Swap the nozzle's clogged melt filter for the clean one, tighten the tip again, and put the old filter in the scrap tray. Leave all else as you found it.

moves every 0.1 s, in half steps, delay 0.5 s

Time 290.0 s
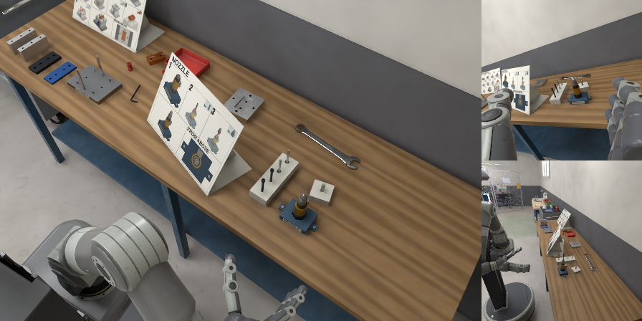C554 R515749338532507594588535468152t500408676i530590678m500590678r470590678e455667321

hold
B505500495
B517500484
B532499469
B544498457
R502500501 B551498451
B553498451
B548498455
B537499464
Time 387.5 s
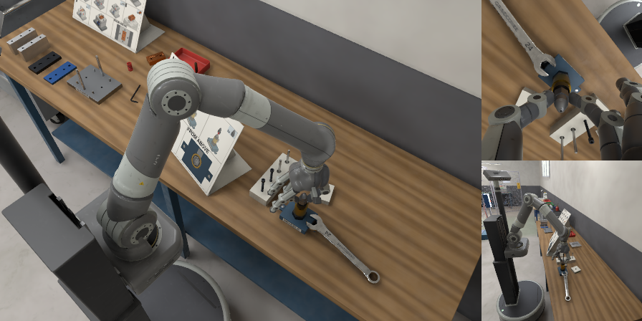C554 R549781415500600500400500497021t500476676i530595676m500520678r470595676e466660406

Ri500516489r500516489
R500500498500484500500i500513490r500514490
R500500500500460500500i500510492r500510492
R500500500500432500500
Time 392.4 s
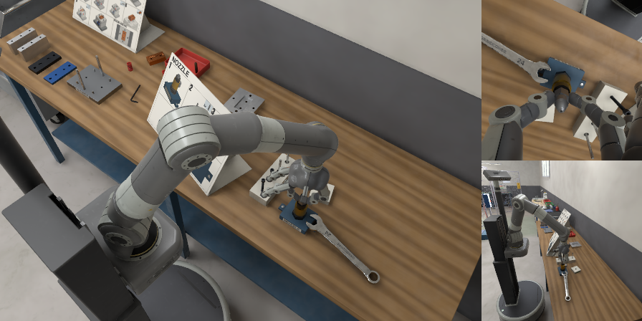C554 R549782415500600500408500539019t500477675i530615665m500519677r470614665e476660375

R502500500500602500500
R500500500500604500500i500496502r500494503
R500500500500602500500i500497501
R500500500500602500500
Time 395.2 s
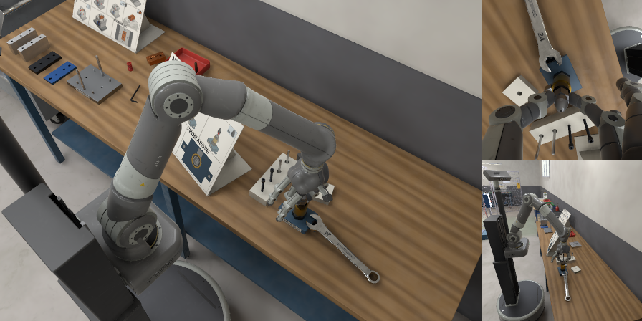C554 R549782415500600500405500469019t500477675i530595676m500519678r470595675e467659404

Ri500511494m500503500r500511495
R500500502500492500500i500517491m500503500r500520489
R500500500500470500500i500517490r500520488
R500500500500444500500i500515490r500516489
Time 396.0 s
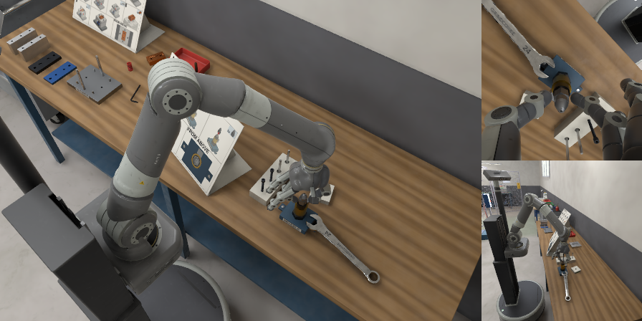C554 R549782415500600500400500498031t500471676i530604672m500525678r470605671e466660407

R500500500500396500500i500502498
R500500500500396500500i500504496
R500500500500398500500
R500500500500398502500
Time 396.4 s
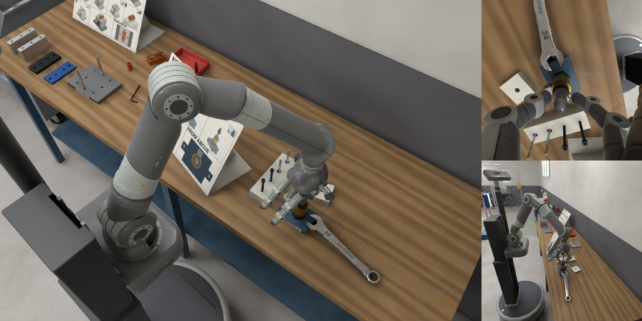C554 R549782414500600500418500442032t500471676i530622660m500526678r470622659e467659403

R500498500500398502500i500505496
R500498500500398500500e507498475
R500500500500398500500i500503497
R500500500500398500500
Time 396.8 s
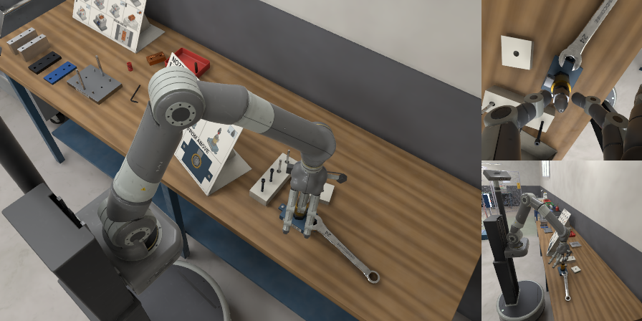C554 R549782414501600500484500401032t500471676i530621660m500526678r470625657e468658398

R502500502500398500500
R500500500500398502500
R500500498500398502500
R500500500500398500500
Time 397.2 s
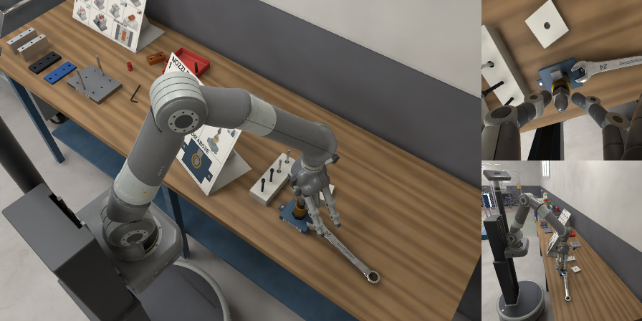C554 R550782415500600500559499419032t500471676i530624657m500526678r470625657e470658394

R500500500500398500500
R500500500500398500500
R500500500500398500500
R498500502500398500500
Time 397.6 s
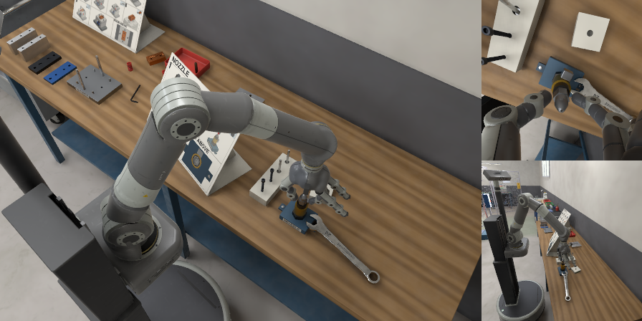C554 R550782415500600500599500485032t500471676i530625656m500526678r470625657e471658390

R498500502500398500500
R500500500500398500500
R500500498498398500500e509504475
R500500500498398500500
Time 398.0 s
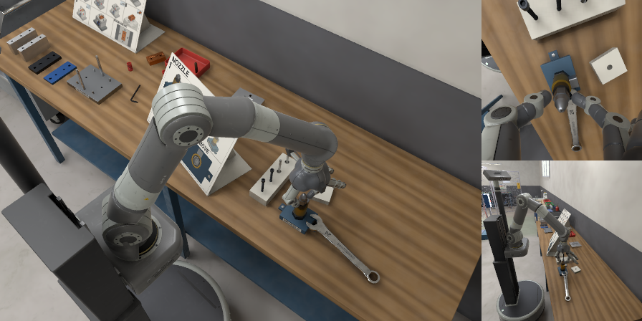C554 R550782415501600500580500560032t500471676i530625656m500526678r470625657e472658386

R500500500500398500500
R500500500500398502500
R500500500500398502500
R500500500500398500500
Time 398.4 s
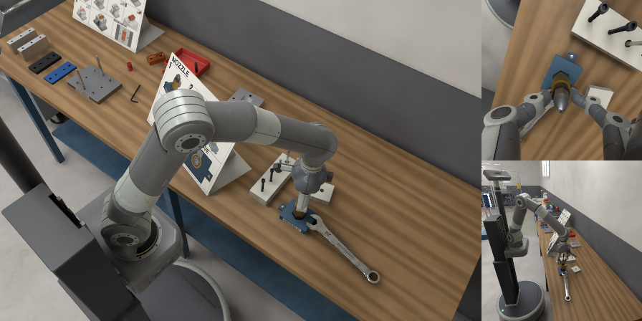C554 R549782415501600500513499599032t500471676i530625656m500526678r470625657e473658382

R500500500500400500500t500503500m500497500
R498500500500414500500t500505500m500495500
R500500500500434500500
R500500500500464500500t500504500m500495500
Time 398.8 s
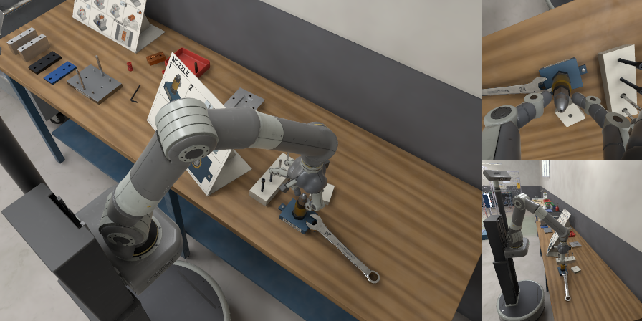C554 R549782415500600500439500579032t500471676i530625656m500526678r470625657e475659377

R500500500500488500500t500505500m500495500
Rt500499500
Rt500503499i500498502m500495498
R500500500500504500500t500507497i500493506m500489495r500496503
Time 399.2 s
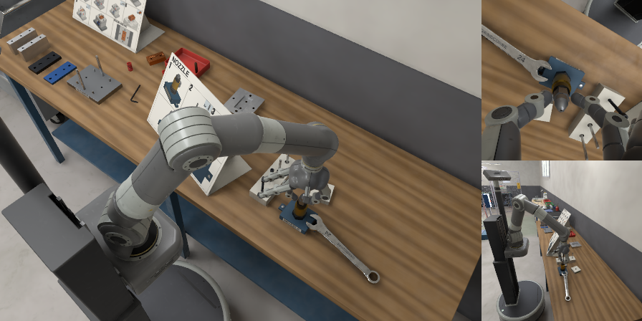C554 R549782415500600500401500517028t500473676i530625656m500524678r470625657e477660373

R500500500500526500500t500512496i500493506m500483493r500492507
R500500500500552500500i500492506m500484494
R500498500500578500500i500492506r500492506
R500498500500594500500i500492506m500484494r500492506
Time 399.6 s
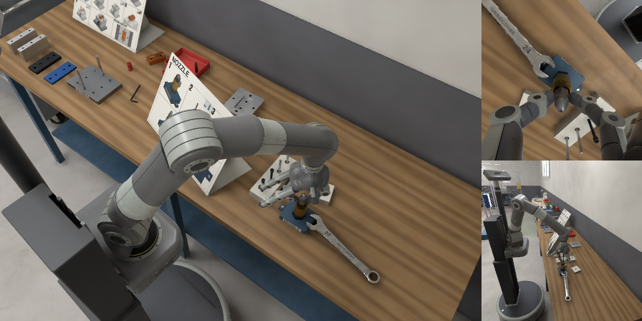C554 R549782415500600500400500500021t500476676i530625656m500521678r470625657e477660372

R500500500500602500500i500492505r500492506
R500500500500604500500i500492505r500492505
R500498500500604500500i500492505
R500498500500604500500i500492505r500497502
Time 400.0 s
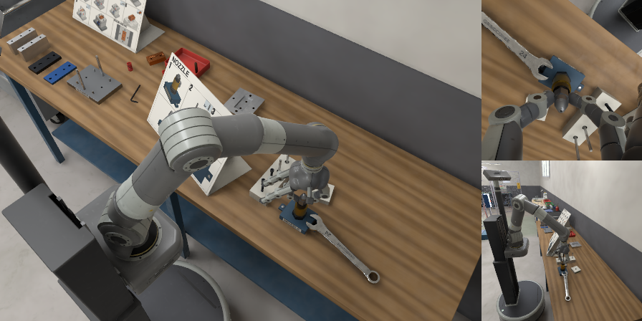C554 R549782415500600500402500520019t500477675i530618662m500519677r470619662e477660374

R500500500500604500500i500492505r500495503
R500500500500604500500
R500498500500602500500i500496502r500497501
R500498500500602500500r500498501
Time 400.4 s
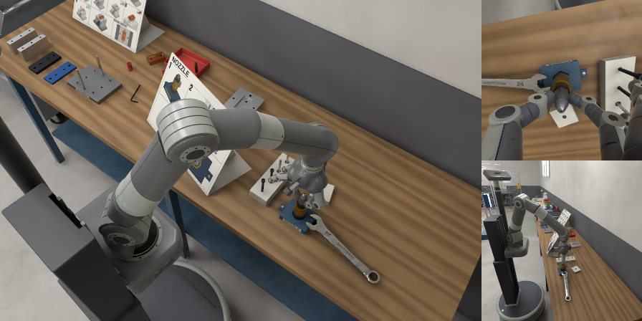C554 R549782415500600500443500582019t500477675i530608669m500519677r470610669e475659378

R500500500500604500500r500498501e496500511
R500500500500604500500i500498500r500496502
R500498498500604500500
R500500500500604500500i500498501
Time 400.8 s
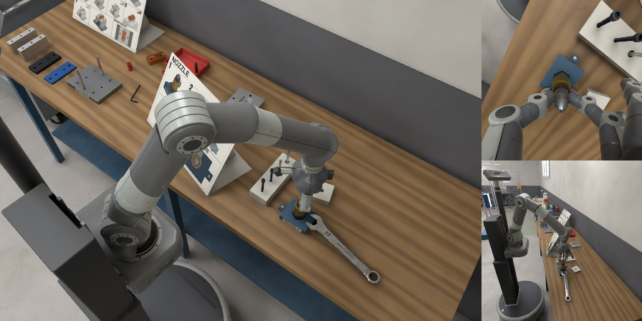C554 R550782415500600500519500598019t500477675i530599675m500519677r470603673e474658383

R500500500500604500500
R500498498500604500500r500498501
R500500500500602500500
R500500500500602500500
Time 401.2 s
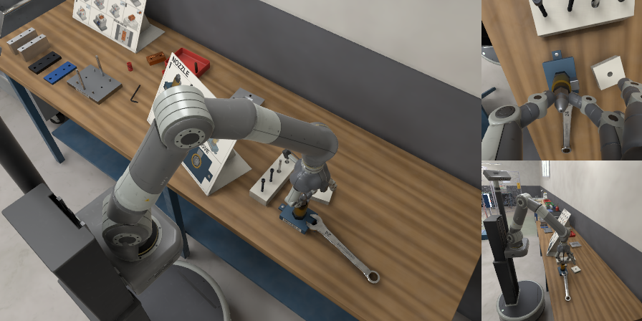C554 R550782415500600500583500555019t500477675i530597676m500519677r470600674e473658386

R498498498500604500500
R498500500500604500500
R500500500500604500500
R500500500500604500500
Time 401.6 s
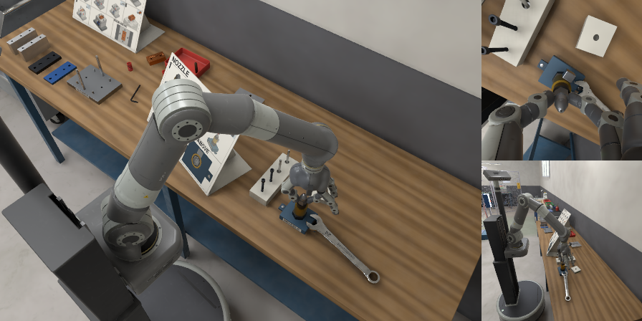C554 R550782415500600500598500478019t500477675i530595676m500519677r470598675e471658390

R498500500500604500500e493500513
R498498500500604500500
R500500500500602500500
R500500500498602500500
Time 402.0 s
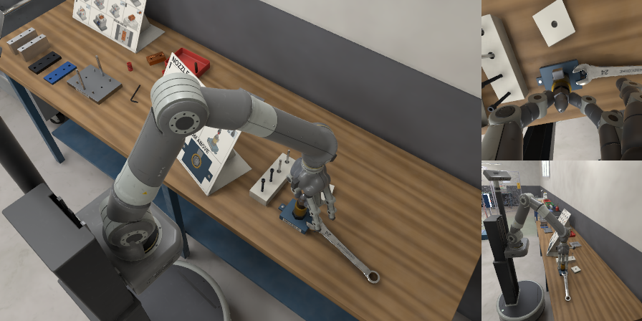C554 R550782415500600500553500415019t500477675i530595677m500519677r470597676e470658394

R498500500498604500500
R500500500500604500500
R500500500500596500500t500507498m500490497
R500500500500580500500t500501500m500498500
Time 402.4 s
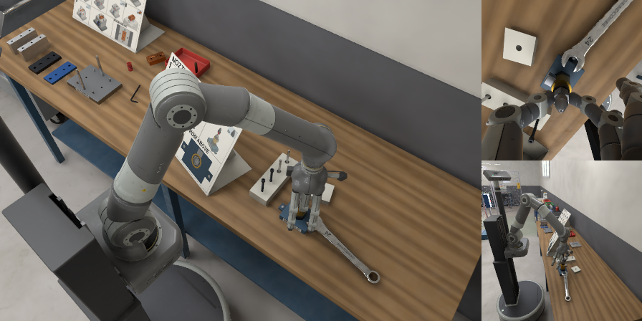C554 R549782414500600501475501403019t500477675i530595677m500519677r470597676e469659398

R500500500500558500500t500499500m500501500e496500507
R498500500500528500500t500497500m500502500
R500500498500508500500t500497499m500502499
Rt500497499m500503499
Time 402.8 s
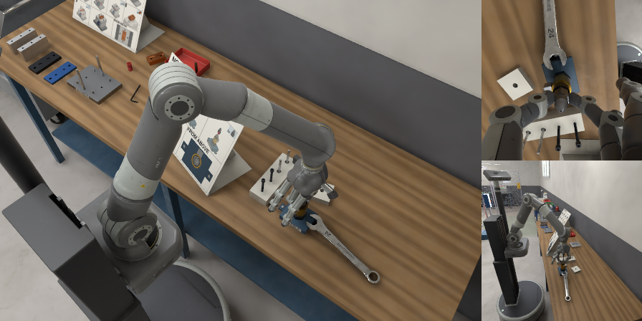C554 R549782415500600500413500450019t500477675i530595677m500519677r470597676e467659404

R500498502
R500492500i500502499m500502500r500502499
R500482500t500499500i500516491m500502500r500514492
R498470500i500517491r500517490
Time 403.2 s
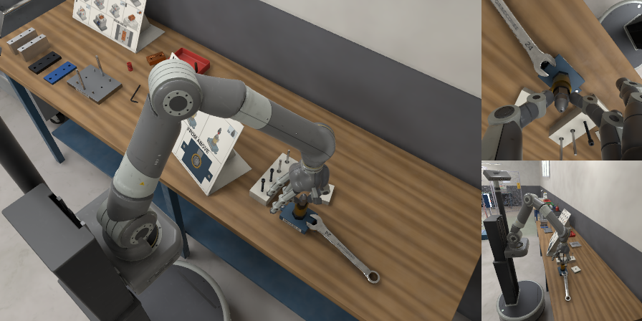C554 R549782414500600500400500492024t500474676i530595677m500522678r470597676e467660406

R500460500t500499501i500516490m500502501r500516490
R500458500i500515489r500514490
R500462500i500512491r500511491
R500474500i500510492r500508493
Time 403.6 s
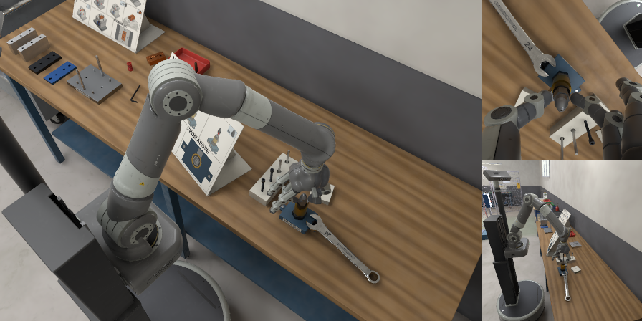C554 R549782415500600500400500492030t500472675i530595677m500525677r470597676e466660406

R500484500
Rr500505496
Ri500501499
hold
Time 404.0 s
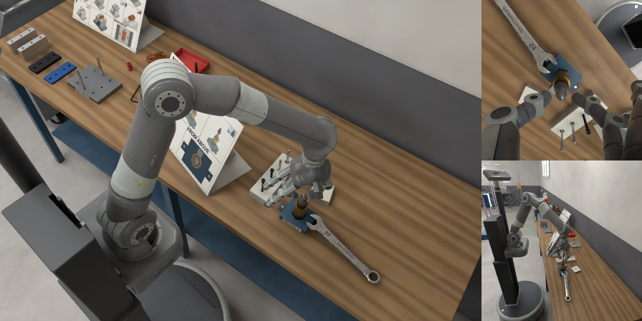C554 R549774414500600500400500492033t500471676i530614665m500527678r470616664e463658404

hold
Rt500498500m500502500r500499500
Rt500486505i500493506m500514504r500493506
Rt500463506i500481513m500533505r500481513
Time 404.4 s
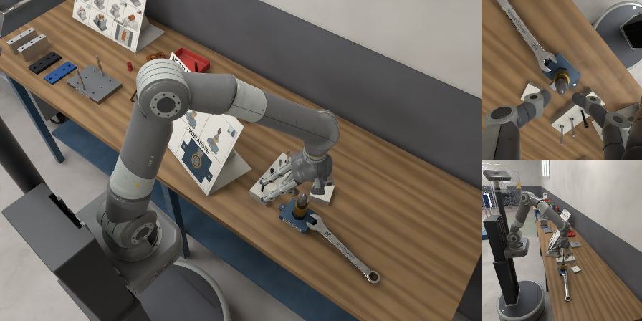C554 R549770415500600500400500492033t500471676i530624658m500527678r470621661e462657402

Rt500449502i500474517m500553501r500472518
Rt500448495i500474515m500549496r500473515
Rt500466494i500483509r500483509
hold
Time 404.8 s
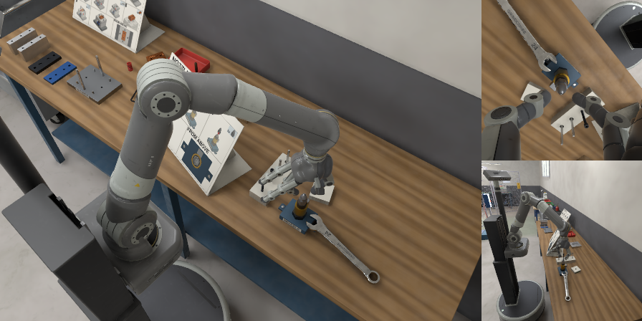C554 R549770415500600500400500492035t500470676i530624657m500528678r470623658e462657402

Rt500493497
Rm500502499
R498500498t500505499i500492500m500494499r500493500
R496502491500496500500t500511499i500487500m500489500r500488500
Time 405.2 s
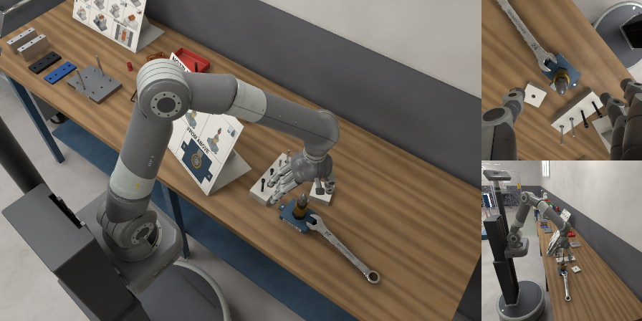C554 R549770415500600500400500492141t500418680i530597675m500583681r470595676e462657403

R494506478500492500500t500511500i500488500m500489500r500489500
R491510463500488502500t500509500i500489500m500489500r500489500
R495514454500484502500t500507500i500489500m500489500r500489500
R510522451501478504500t500506500i500489500m500489500r500489500
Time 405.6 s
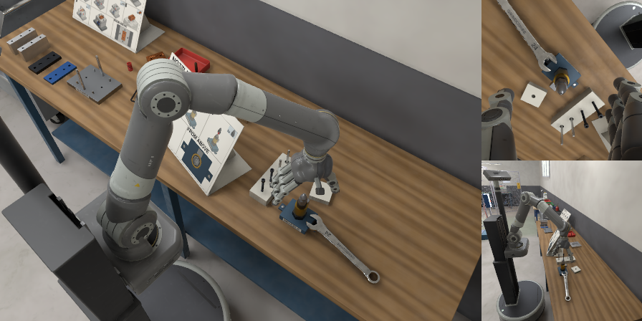C554 R549770415500600500400500492152t500408676i530591678m500590678r470591678e462657402

R524532454501476504500t500506500i500489500m500489500r500489500
R537536459501478504500t500507499i500489500m500489500r500489500
R542536464502478502500t500508499i500489500m500489500r500489500
R544534468502478502500t500509499i500489500m500489500r500489500
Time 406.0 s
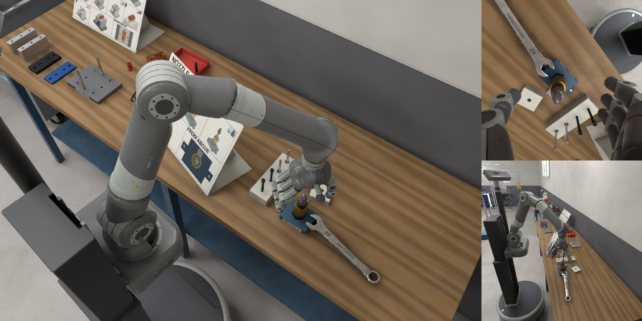C554 R548772409499600500401499485131t500421677i530575678m500575679r470575679e461656401

R545534471502480502500t500509500i500488500m500489500r500489500
R547534473502480502500t500510500i500488500m500489500r500489500
R546536475502480502500t500510500i500488500m500488500r500488500
R549534474502480500500t500511500i500488500m500488500r500488500
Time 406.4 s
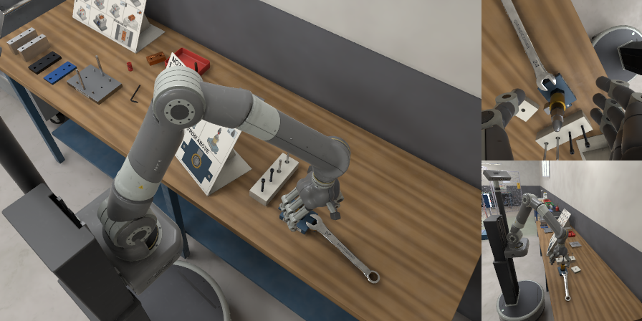C554 R554778399496600501405496468110t500428676i530561678m500561678r470562678e469659400

R549534474502480500500t500510500i500488500m500488500r500488500
R549534474502480500500t500510500i500488500m500488500r500488500
R546534477502480500500t500512500i500494500m500494500r500494500
R542532476502482500500t500512500i500495500m500494500r500494500e544538477
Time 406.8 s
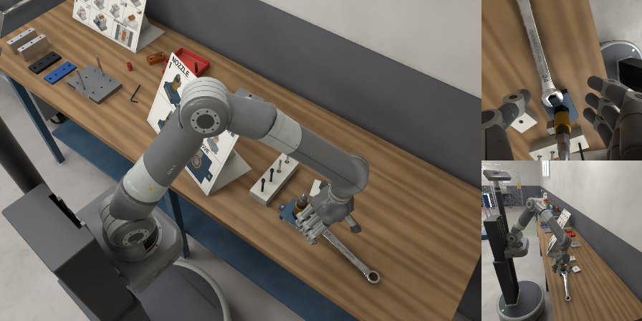C554 R564786393493600501412494453086t500438676i530547678m500548678r470549678e482667400

R535526479502486500500t500512500i500497500r500496500
R526518485502490500500t500512500
R516510493t500502499i500498499m500497499r500497499
R507504497500498498500t500502500i500499500m500499500r500499500
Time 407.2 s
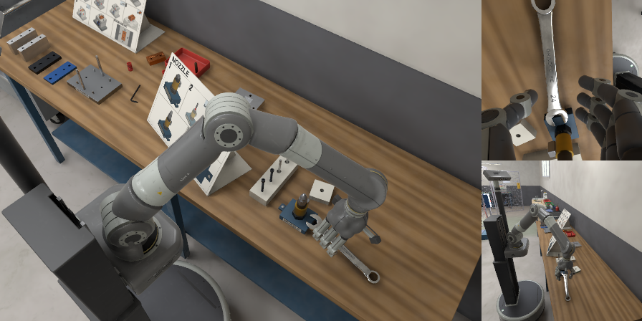C554 R575794387491600501421494439061t500450676i530533678m500534678r470534679e494676398

Rt500502500
R498500500500500500500t500507499i500498500m500498500r500497500
Rt500502500i500501500m500501500r500501500
Rt500502500i500499500m500499500r500500499
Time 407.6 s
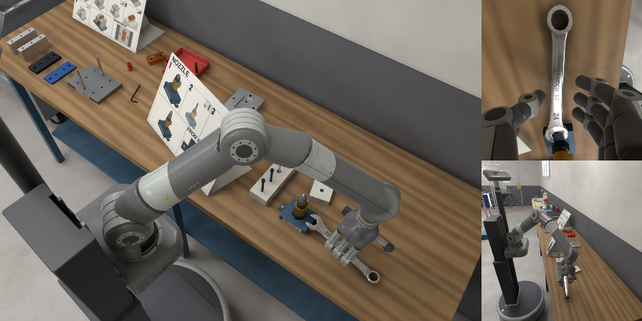C554 R582799384489599501427493432044t500463676i530530678m500530678r470530678e502683394

R500502500t500502500i500501500m500501500r500501500
R500508502t500502500r500501500
R500516502
R502524502
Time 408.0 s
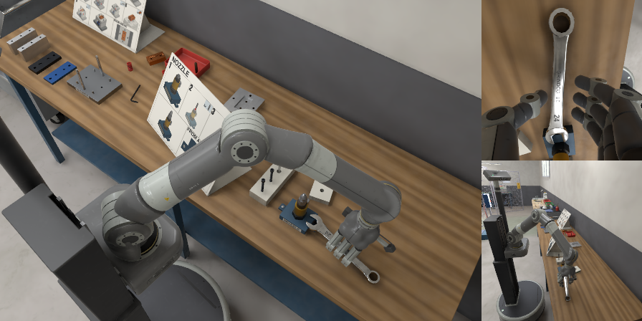C554 R582799383490599501428494431039t500466676i530528678m500529678r470528678e503684394

R502528502
R500528502
R498524500
R500516498
R500508500t500505500i500495500m500495500r500495500
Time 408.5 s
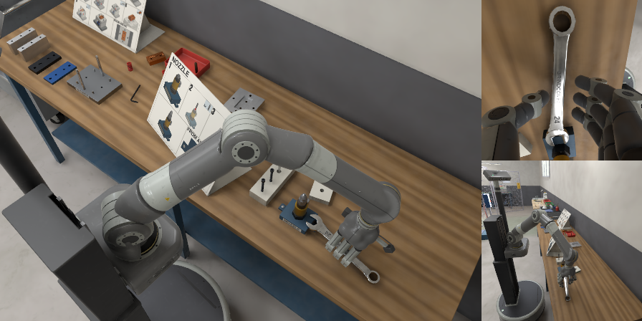C554 R582801384490599501428494431038t500468676i530529678m500529678r470529678e503685394

hold
Ri500495500m500495500r500495500
Rt500504500i500495500m500494500r500495500
Rt500499500i500495500m500495500r500495500
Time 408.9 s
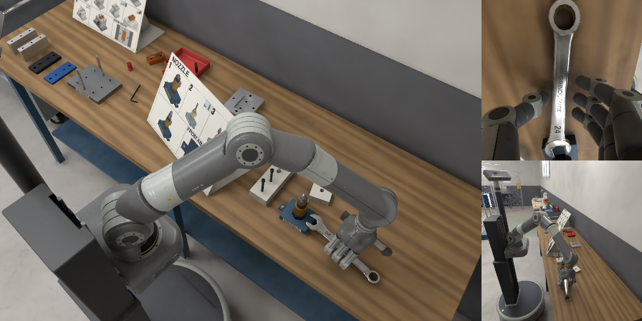C554 R582807384490599501428493431038t500468676i530529678m500529678r470529678e506688395

Rt500499500i500495500m500494500r500495500
Ri500495500m500494500r500495500
Ri500495500m500494500r500495500
Ri500495500m500499500r500495500
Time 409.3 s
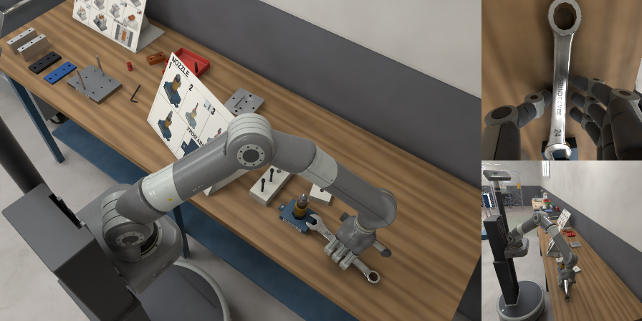C554 R582808384490599501428494431030t500472676i530525678m500525678r470525678e506688395

Ri500495500r500495500
Rt500503499i500499499m500497499r500499499
Rt500514495i500494497m500491497r500494497
Rt500525491i500489495m500486495r500489495
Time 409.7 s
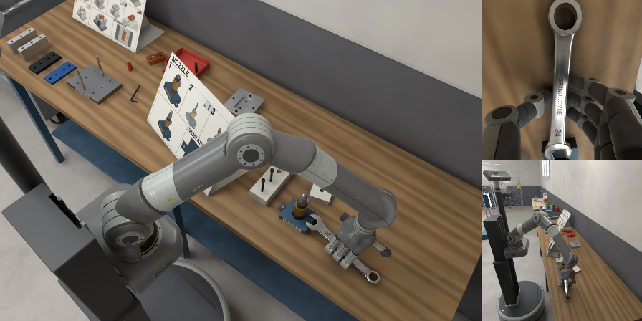C554 R582808384490599501428494431024t500472676i530519678m500519678r470519678e506688395

R500498500t500529488i500486494m500485494r500486494
R500494500t500527489m500485494
R500486498m500484494
R503470497i500486495
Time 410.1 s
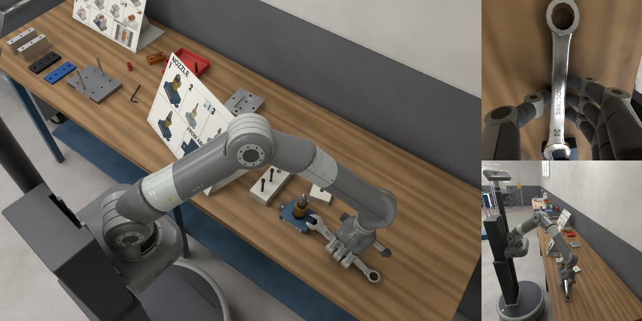C554 R582808384490599501428494431022t500471676i530516678m500517678r470516678e506688395

R507450497500498500500
R512428501500490498500
R516416512499480496500
R522410533497466493500
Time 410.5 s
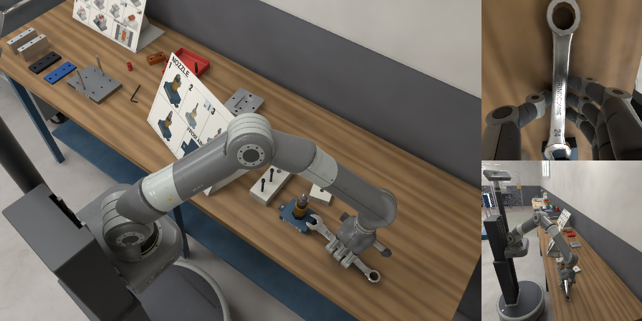C554 R582808384490599501428494431019t500474675i530516677m500516678r470516678e506688395

R525426556495456493500
R532458572495454495500
R532488570497462497500
R524500552497476497500
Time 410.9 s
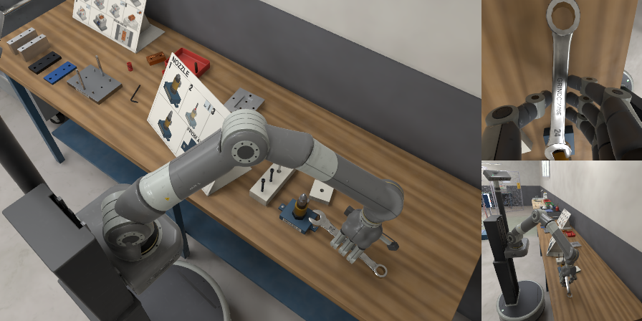C554 R584796384491600501431495428019t500474675i530515678m500515678r470516678e503684394

R514498530498486498500
R505496513500494498500
hold
hold
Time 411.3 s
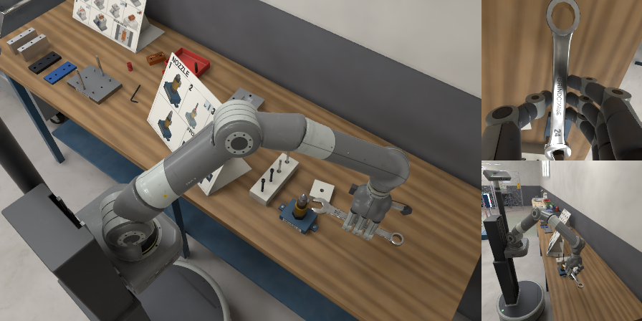C554 R590783396497600496457495410019t500474675i530515678m500515678r470516678e499681398

hold
R492498500
R485500501
R477500503e487482493
